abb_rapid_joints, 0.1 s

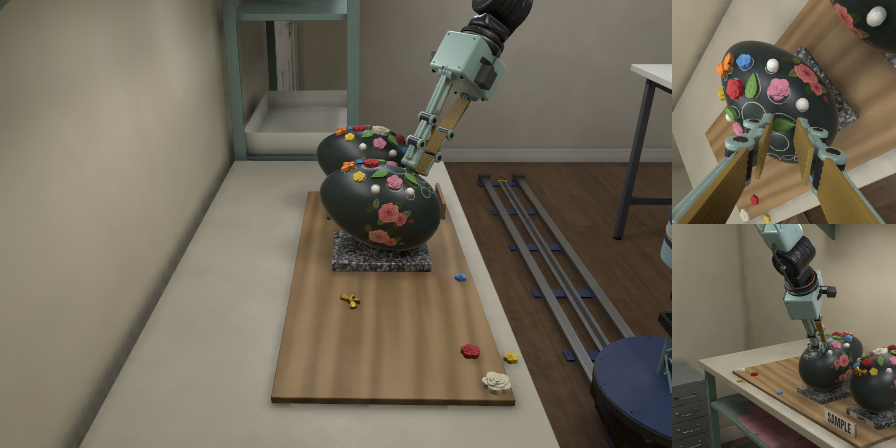R joints -16 32 114 90 13 -21, 846 311 1064, 46 37 -81, -60 -54 -59, 29. Torso joints 149. Base. Camera 966 1412 1446, 3 -90 -43, -100 -3 -1
MoveAbsJ [-15.7,32.4,113.6,89.8,13.5,-21.5], vmax, fine, tool0;
g_MoveTo 28.7;
Set_torso [149.4];
Set_base [0.0,0.0,0.0];

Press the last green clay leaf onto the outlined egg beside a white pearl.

MoveAbsJ [-15.7,32.6,113.4,89.8,13.6,-20.7], vmax, fine, tool0;
g_MoveTo 26.2;
